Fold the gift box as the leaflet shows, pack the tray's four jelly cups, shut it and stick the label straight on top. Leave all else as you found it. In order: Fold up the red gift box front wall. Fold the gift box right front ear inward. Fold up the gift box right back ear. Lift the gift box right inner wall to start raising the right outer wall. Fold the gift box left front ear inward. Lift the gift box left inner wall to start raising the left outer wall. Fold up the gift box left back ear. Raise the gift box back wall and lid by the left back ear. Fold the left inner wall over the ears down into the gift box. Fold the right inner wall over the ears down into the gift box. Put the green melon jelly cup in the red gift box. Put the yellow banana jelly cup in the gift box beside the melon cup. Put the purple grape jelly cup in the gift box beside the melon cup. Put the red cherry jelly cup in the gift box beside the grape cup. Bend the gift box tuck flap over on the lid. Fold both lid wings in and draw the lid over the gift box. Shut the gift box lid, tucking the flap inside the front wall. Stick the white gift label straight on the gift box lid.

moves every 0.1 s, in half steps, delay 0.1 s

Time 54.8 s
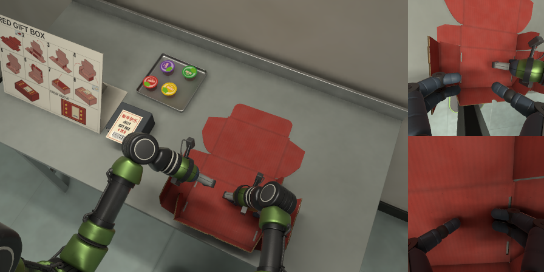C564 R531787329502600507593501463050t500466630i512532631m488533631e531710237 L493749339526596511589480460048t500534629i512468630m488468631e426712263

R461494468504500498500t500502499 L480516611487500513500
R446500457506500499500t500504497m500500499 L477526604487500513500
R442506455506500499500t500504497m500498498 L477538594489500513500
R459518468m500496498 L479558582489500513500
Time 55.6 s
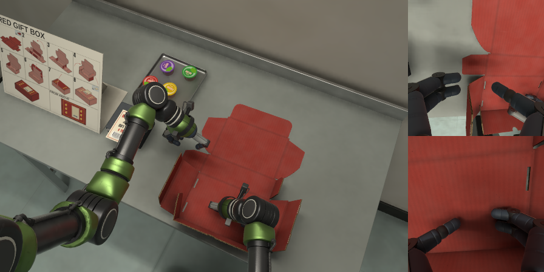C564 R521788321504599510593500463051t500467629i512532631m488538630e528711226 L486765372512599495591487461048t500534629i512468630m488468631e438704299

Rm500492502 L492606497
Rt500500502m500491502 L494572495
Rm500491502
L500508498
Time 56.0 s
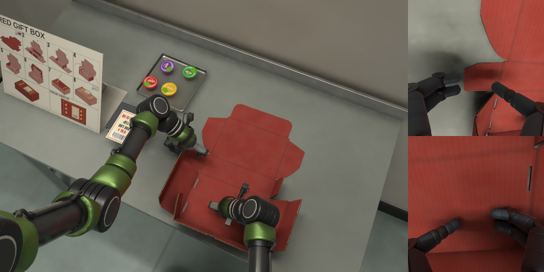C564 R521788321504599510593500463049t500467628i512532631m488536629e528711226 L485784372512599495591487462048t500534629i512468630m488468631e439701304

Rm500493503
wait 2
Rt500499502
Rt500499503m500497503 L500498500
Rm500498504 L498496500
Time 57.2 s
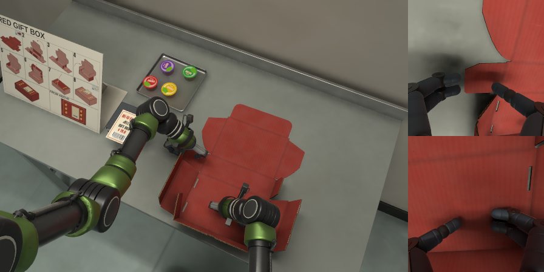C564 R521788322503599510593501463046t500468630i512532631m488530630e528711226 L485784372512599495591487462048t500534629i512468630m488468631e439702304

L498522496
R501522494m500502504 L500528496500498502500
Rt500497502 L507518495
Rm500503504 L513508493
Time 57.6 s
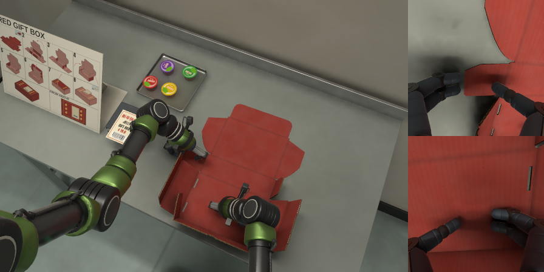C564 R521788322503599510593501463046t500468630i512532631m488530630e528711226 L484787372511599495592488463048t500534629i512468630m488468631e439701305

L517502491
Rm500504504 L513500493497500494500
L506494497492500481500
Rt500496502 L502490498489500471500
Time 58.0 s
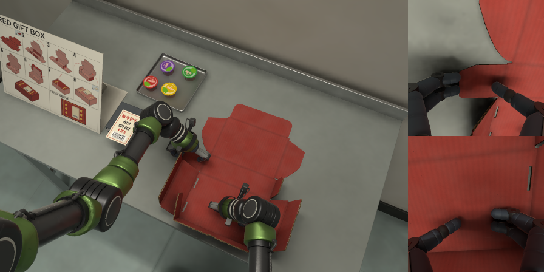C564 R521788322503599510593501463046t500468630i512532631m488530630e528711226 L487788371512599495592488463050t500534629i512467630m488467630e440701305

Rm500505504 L500484498487498467500
L502480498488500473500i500502500m500503500
Rt500495502 L502478498493500483500i500503500
Rm500505504 L506474497i500504500m500504500
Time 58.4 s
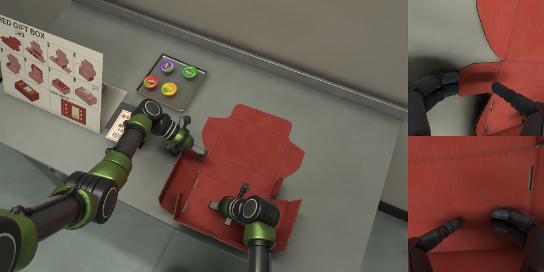C564 R521788322503599510593501463046t500468629i512532631m488531630e528711226 L487785371529595488588469465051t500534629i512466631m488465631e437700308

Rm500506505 L511466493m500505500
Rt500494503 L519456490500500500500i500505499
L529446487502500504500m500506499
L542444480503500508500i500506499m500507499
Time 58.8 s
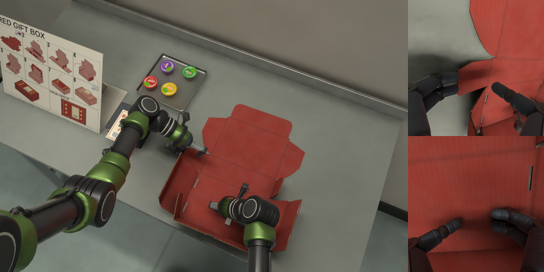C564 R521788322503599510593501463046t500468629i512532631m488531630e528711226 L488779371531594488588467465051t500534629i512465631m488465631e437701305

Rt500493503m500507505 L556450475503500510500i500506499m500507499
L567470470i500506499
L575500467m500505500
Rt500493503m500508505 L577524467500500500500i500502501
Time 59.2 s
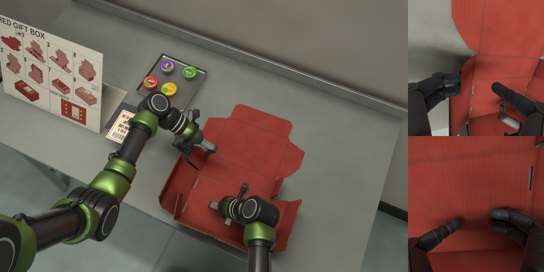C564 R521788322503599510593501462046t500468629i512532631m488531630e528711226 L496770367525596490589473464047t500534629i512470629m488470629e439704299

Rt500492503 L573540468i500498503m500499503
Rm500509505 L563546473i500492506m500493506
Rm500510506 L556538479i500493503m500493504
L546530482i500496501m500495502
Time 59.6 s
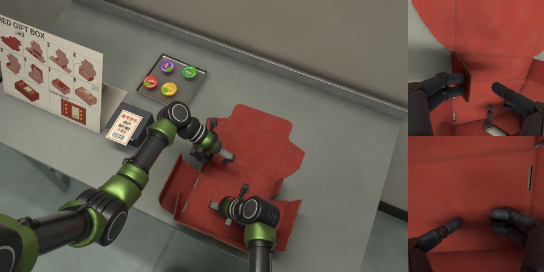C564 R521788322503599510593501462046t500467629i512532631m488530630e528711226 L509774362524596490590474464044t500534629i512472630m488473630e443703299

Rm500511506 L536530483m500496501
L523524488m500497501
Rm500512506 L513516493m500498500
Rt500492504 Lm500499500
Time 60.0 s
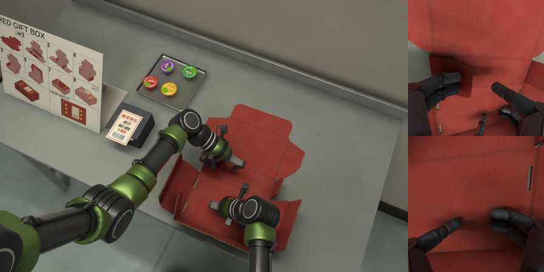C564 R521788322503599510593501462046t500467629i512532631m488530630e528711226 L516780359525596490589473464049t500534629i512469631m488467632e447702300

Rm500513506
Lm500501499
Rm500514506
Rt500491503 Lm500502499
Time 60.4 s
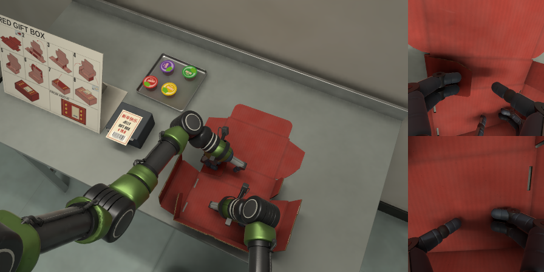C564 R521788322503599510593501462046t500468630i512532631m488530630e528711226 L516781359525596490589473464049t500534629i512468631m488466632e447702300

Rm500514506
hold
Rt500490503m500515506
L489500509502500502500t500494500i500504500m500505500
Rm500516506 L470498523505500509500
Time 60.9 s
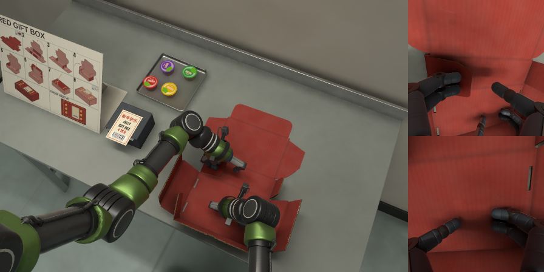C564 R521788322503599510593501462047t500467630i512532631m488531630e528711226 L516781359525596490589473464048t500534629i512469631m488468631e447702300

L451498536509500513500i500505500m500505500
L442498543511500515500t500495500i500505500m500505500
Rm500517506 L440500545511500515500t500495500i500505500m500505500
L442500545511500517500t500495500i500505500m500499500
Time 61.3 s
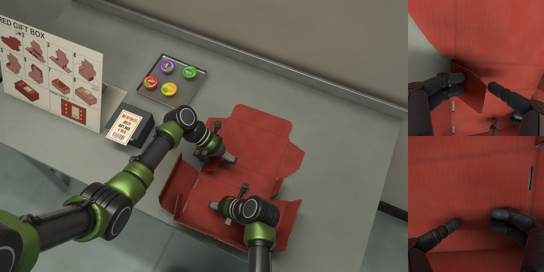C564 R521788322503599510593501462048t500466630i512532631m488531630e528711226 L508780365518598495591481463035t500526630i512475631m488474631e445702301

L453500536509500517500t500495500i500505500m500498500
Rt500492503m500517506 L474504520509500517500t500495500i500505500
R503522492500500498500 L491508507507500517500t500495500i500505500
Rm500517506 L500510500507500517500t500495500i500505500
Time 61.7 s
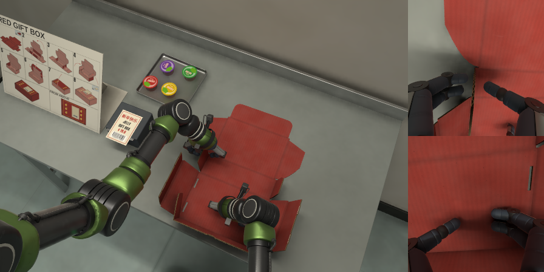C564 R521788322503599510593501462048t500466630i512532631m488531630e528711226 L500781371508600501592493463026t500520629i512480631m488473631e444701303

Rm500518506 L500508500505500512500t500495500i500505500
Lt500495500i500505500
R503524492 L500502500502500502500t500495500i500505500
Lt500495500i500505500
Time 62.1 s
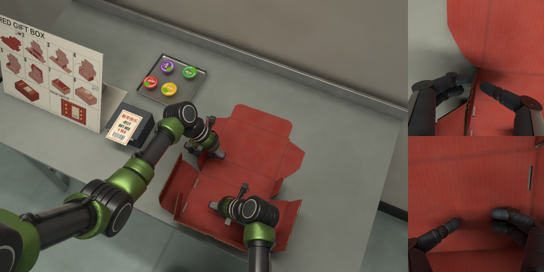C564 R521788322503599510593501462048t500466630i512532631m488531630e528711226 L500782371502600503593500463017t500514629i512486631m488473631e446701302

R503526492 Lt500495500i500505500
Rt500493503m500519506 Lt500495500i500505500
R503528492 Lt500495500i500506500
Lt500499499i500502499m500502500
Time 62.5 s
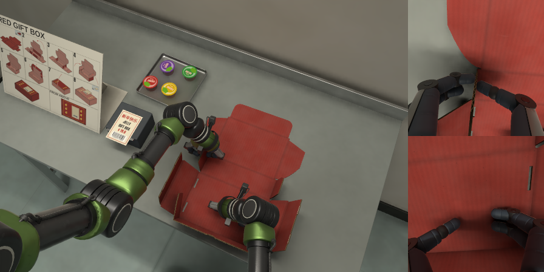C564 R521788322503599510593501462048t500466630i512532631m488532630e528711226 L500782371502600504593500462009t500508630i512491632m488473631e446701302

L500496496502500504500t500495495i500505496m500505498
L499490492507500509500t500491492i500508494m500509497
Rm500519506 L495482486515500515500t500489492i500509494m500509496
L494476479522498520500i500510495m500507498
L491472471528496525500t500490494
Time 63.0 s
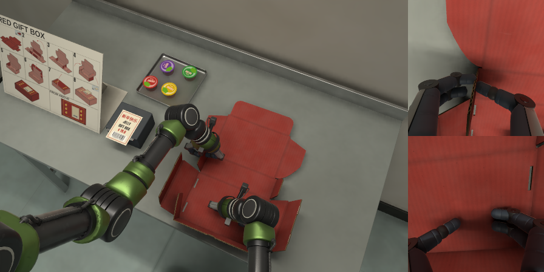C564 R520788322503599510593501462048t500467629i512532631m488532630e528711226 L499781370497600508593506463003t500506628i512492630m488481628e445703299

L489472465534496525500i500511494
L486476459534496519500t500491495i500513493m500502500
L484482454532498507500t500491495
L480492452528498497500
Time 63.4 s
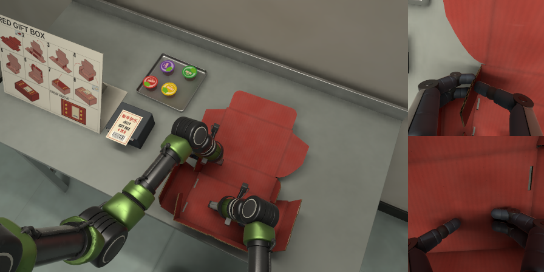C564 R520788322503599510593501462048t500467629i512532631m488532630e528711226 L497776366483595526591525468000t500505628i512491631m488485627e442707286

L478500450529500493500
L478510450529500491500i500515492m500501500
Rm500520506 L478518452529500489500
L480524454527500488500
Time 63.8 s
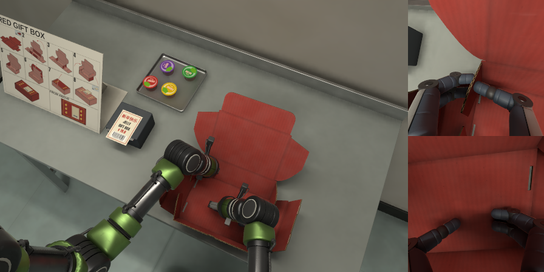C564 R520788322503599510593501462048t500467629i512532631m488532630e528711226 L494774359486589544593527474000t500504628i512491632m488485627e433711272

L482530458525500490500
L485530467521502494500
L490524481t500493497i500516491m500502498
hold
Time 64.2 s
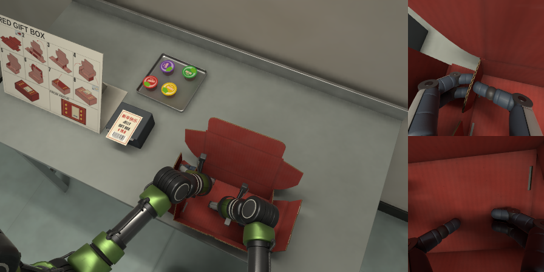C564 R520788322504599511593501462048t500467629i512532631m488532630e528711226 L491776352492581558595524479000t500504627i512490631m488485628e424711260

hold
hold
L498516498
Rm500520507 L498518496
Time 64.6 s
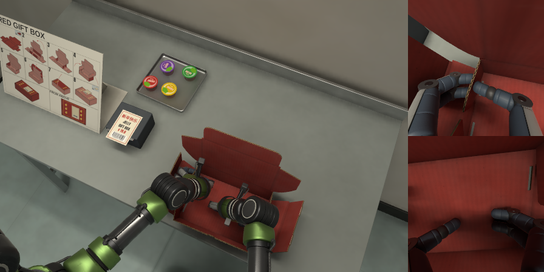C564 R520788322504599511593501462048t500467629i512532631m488532630e528711226 L491776351493580560595524479000t500504627i512490631m488485628e422711259

L497520494
L497520494
L497520494t500494498m500503498
L497520494
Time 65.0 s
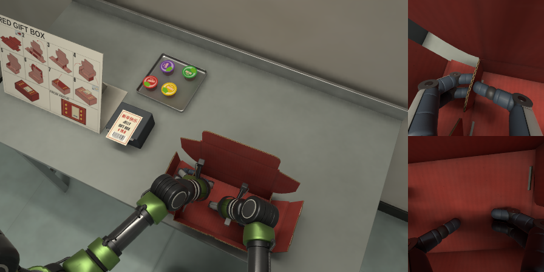C564 R520788322504599511593501462048t500467629i512532631m488532630e528711226 L491777351493579560595524479000t500504627i512490631m488485627e422711258

L497520494
hold
Rt500493504
hold
L496518496498500502500i500517490
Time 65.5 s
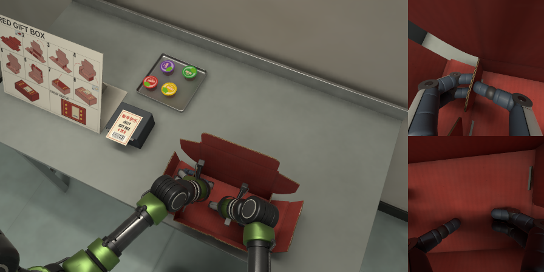C564 R520788322504599511593501462048t500467630i512532631m488532630e528711226 L491777350493579560595524479000t500504627i512490631m488486627e422711258

hold
Rm500519506
R505524492t500500502i500496500m500505505
R511506489502500502500t500510500i500488500m500490502 L496518498
R519482486503498506500t500511500i500488500m500489501 Lt500495499
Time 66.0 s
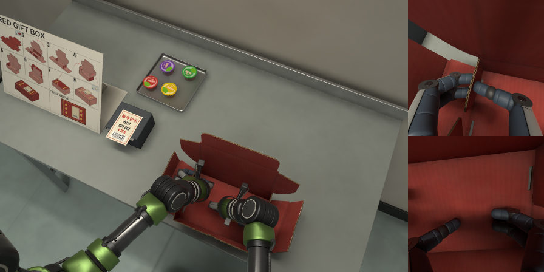C564 R520788322503599511593501462047t500467630i512531631m488532631e528711226 L491777350494579561595524479000t500504627i512491631m488486627e422711258

R523460486505498509500i500488500m500487500 L496518498t500491494i500514493m500501500
R523440492507498511500t500506499i500495500m500494499 L496518498
R521436492507500511500t500506499i500495500m500494499
R521436490507498511500t500506499m500495499
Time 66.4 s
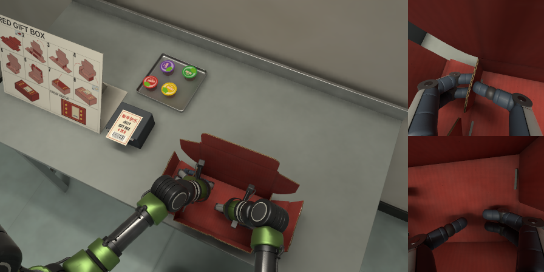C564 R524782320499599513593506463024t500478630i512518631m488520631e528712222 L491777350494580560595524479000t500503626i512490631m488486627e422711258

R521436490507498509500t500505497i500496498m500496498
R523438488507498509500t500502500i500499500m500498500
R532448483507498511500t500504498i500497499m500497499
R540460476509498513500t500499501i500501501m500501501
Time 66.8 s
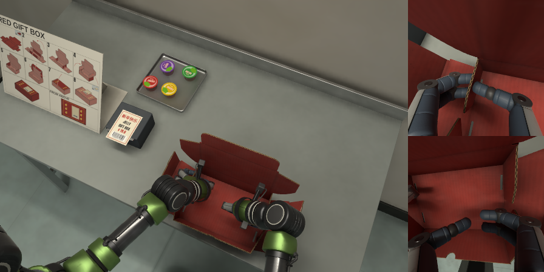C564 R528770318492598518593514465014t500484628i512515630m488515630e528712218 L491778350493580560595524479000t500503626i512490631m488485627e422711258

R547478468507498513500t500499501i500501501m500500501
R547494464507500511500
R535512473 Lt500492496
R515524485502500502500
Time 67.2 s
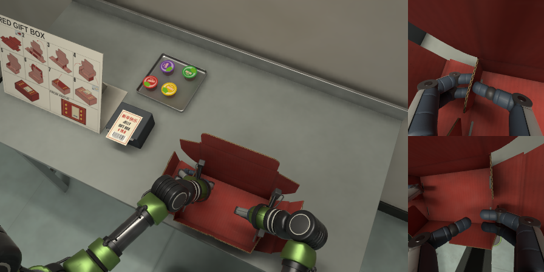C564 R535765313484596523591523467014t500484629i512515631m488515631e526711215 L491778350493580560595524479000t500503626i512490631m488485627e422711258

R502522496
R498512502
R497510512m500501500
R494516522
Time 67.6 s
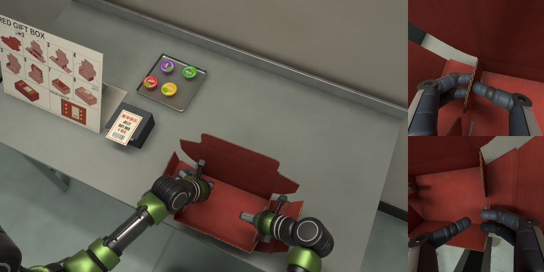C564 R538767311483596524591524467014t500484629i512515631m488514630e526711215 L491778350493580560595524479000t500503626i512490631m488485627e422711258

R493522530m500502501
R493526532
R493532530m500503502 Lt500493497m500502499
R494532526m500503503
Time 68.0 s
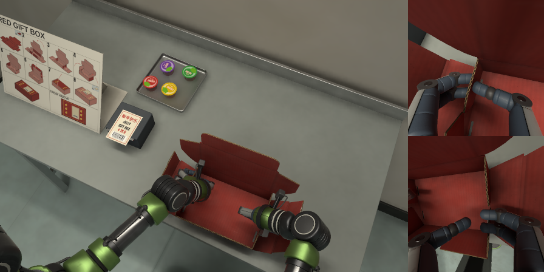C564 R537770316483596524591524467013t500484629i512515631m488513629e528711219 L491778350493580560595524479000t500503626i512490631m488485627e422711258

R497524516
R497516506m500504503
R498512500m500505504
hold
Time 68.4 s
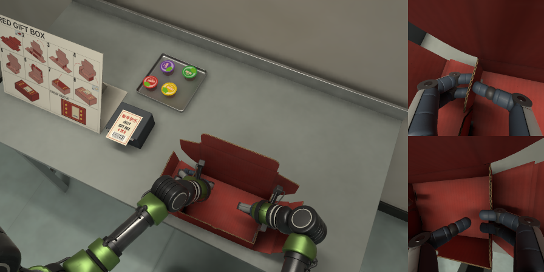C564 R537773319484596524591524467012t500484629i512513629m488512629e529711222 L491778350494579560595524479000t500503626i512490631m488485627e422711258

Rm500506505
Ri500502502m500507505 Lt500495498i500512495
Ri500503502 Lt500498499i500504498m500501499
Rm500508505 Lt500501500i500499500m500499500
Ri500503502m500508505 Lt500502500i500498500m500498500
Rm500509506 Lt500504500i500497499m500496500
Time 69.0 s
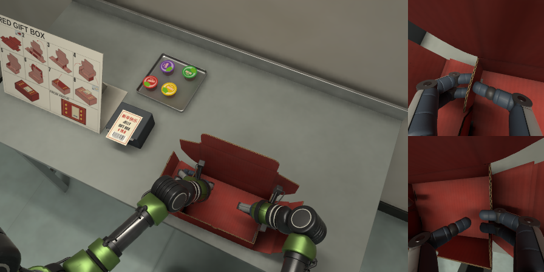C564 R537773319484596523591523467012t500484629i512514630m488513629e529711222 L491778350493580560595524479000t500503626i512489632m488485627e422711258

Ri500504503 Lt500504500i500496499m500495500
Lt500519502i500489499m500487502
Rm500509505 Lt500526503i500482500m500480514
Ri500505503m500509505 Li500484500m500483512
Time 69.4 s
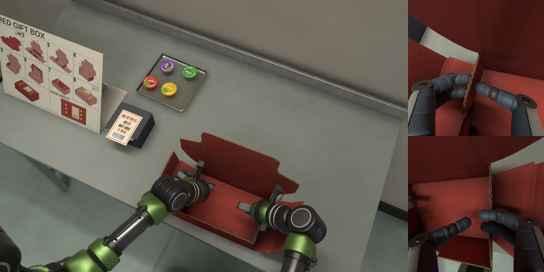C564 R537773319484596524591523467013t500484629i512514630m488514630e529711222 L490780350493580560595524479012t500511627i512484631m488479628e422711258

Lt500512501m500492505
Ri500505503m500509505 Lm500501495
Ri500505504m500508506 Lm500504492
Rm500508506 L502496498498500500500t500501500m500504493
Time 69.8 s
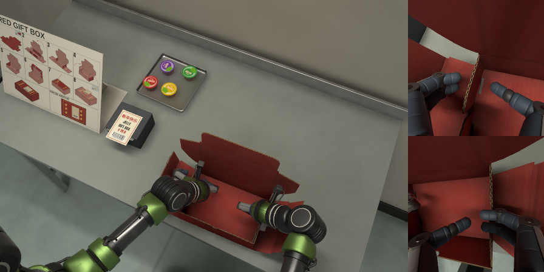C564 R537773319484596524591523467014t500484629i512514630m488515630e529711222 L490780350493580560595524479048t500532629i512468631m488464637e422711258

L503480494492502499500
L505462490484506497500
L505448488480508496500
L503442486476508496500
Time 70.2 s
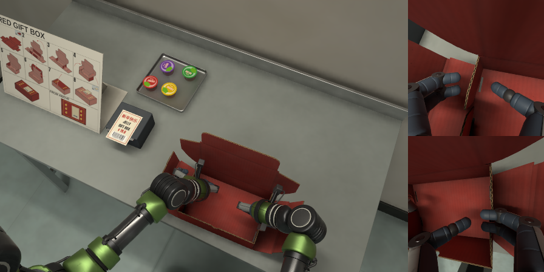C564 R537773320484596524591523467014t500484629i512515631m488515631e529711222 L491777349494583556594523476047t500533629i512468631m488469630e422711258

L497428486471508491500
L487414485465510487500
L473410486463512483500
Rm500508504 L459418488464512479500
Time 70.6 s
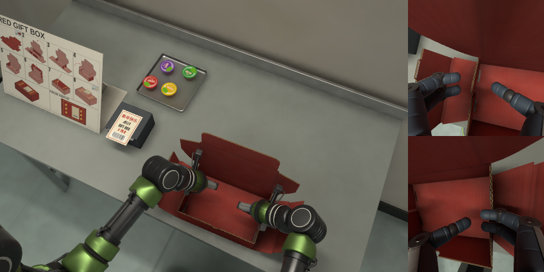C564 R537773320484596524591523467014t500484629i512515631m488515631e529711222 L491764346502591541594513468048t500533629i512468631m488469630e423711259

L428440498472508475500
L399464507480502474500
L380488519487494471500
Ri500504502 L377506531489488469500
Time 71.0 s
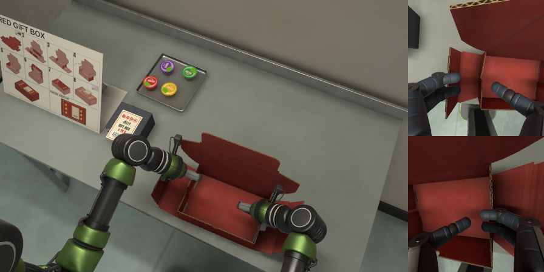C564 R537773320484596524591523467014t500484629i512515631m488515631e529711222 L479752345518596523592492462048t500533629i512468631m488469630e425711258

Rm500507504 L382524538489484467500
Ri500503502 L394542539489484467500
L429576526491488469500
L471598511492494473500
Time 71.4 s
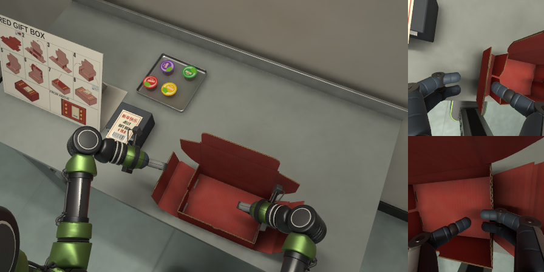C564 R537773320484596524591523467014t500484629i512515631m488515631e529711222 L458755351536591519591470470048t500533629i512468631m488469630e427711260

L517574493496502480500
L548530482497510486500
Rm500506504 L566496476499514488500
L575484473499516488500
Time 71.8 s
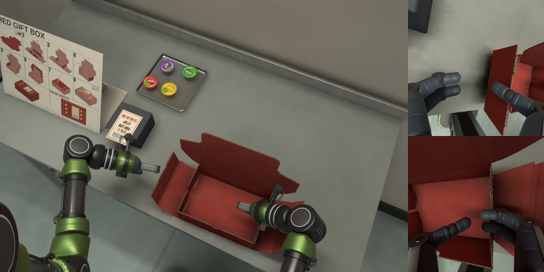C564 R537773320485596524591523467014t500484629i512515631m488516631e529711222 L458768351549586515585456472048t500533629i512468631m488469630e427711264

L583482473505510492500
L589484474512506497500
L593488474520500504500
L590494478523498508500
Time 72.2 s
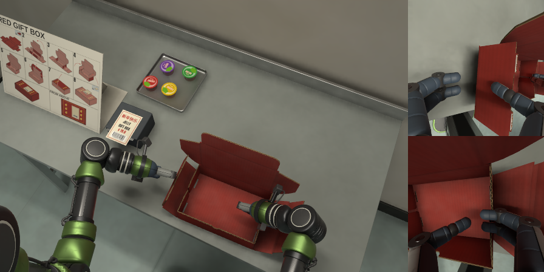C564 R537773320485596524591523467014t500484629i512515631m488515631e529711222 L473765347554583514581453465047t500533629i512468631m488469630e427711261

Ri500503503m500506504 L588504484529496517500
L579514489532496521500
L557518493532496521500t500501501
L534520499529494517500
